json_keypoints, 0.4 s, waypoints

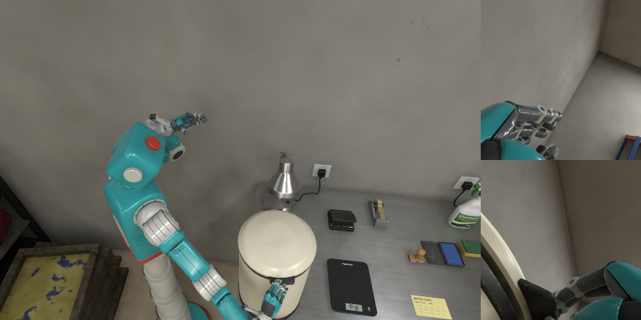R 227 -452 1261, 95 32 -3, 2 2 100, 1, tips 10 23 83, 14 33 82, 6 33 83, -9 33 80, -18 30 73. L 249 -12 1552, 9 -99 14, -94 -13 -33, 63, tips 10 8 81, 14 -69 82, 3 -70 83, -8 -70 80, -19 -69 68. Camera -101 -694 2103, 45 58 -68, 79 -61 0
{"right": {"points": [113.0, -490.6, 1264.5, 226.4, -452.5, 1251.0, 226.9, -452.0, 1271.6], "thumb": [10.2, 22.6, 82.7], "index": [13.6, 33.3, 81.9], "middle": [5.6, 33.0, 83.2], "ring": [-8.6, 32.5, 80.0], "little": [-17.5, 30.4, 72.5]}, "left": {"points": [238.7, 106.4, 1534.6, 210.2, -17.4, 1538.4, 288.3, -6.4, 1565.5], "thumb": [9.9, 7.6, 81.3], "index": [13.9, -69.4, 82.1], "middle": [2.6, -69.7, 82.7], "ring": [-8.3, -70.2, 80.2], "little": [-18.6, -68.6, 67.6]}}

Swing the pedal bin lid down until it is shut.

{"right": {"points": [112.0, -490.7, 1258.5, 225.7, -452.8, 1246.7, 225.9, -452.5, 1266.7], "thumb": [9.7, 39.4, 76.3], "index": [13.2, 29.1, 80.1], "middle": [3.6, 25.0, 78.2], "ring": [-7.6, 32.5, 80.0], "little": [-17.5, 30.4, 72.6]}, "left": {"points": [238.3, 106.7, 1534.5, 209.7, -17.0, 1538.4, 287.8, -6.1, 1565.7]}}
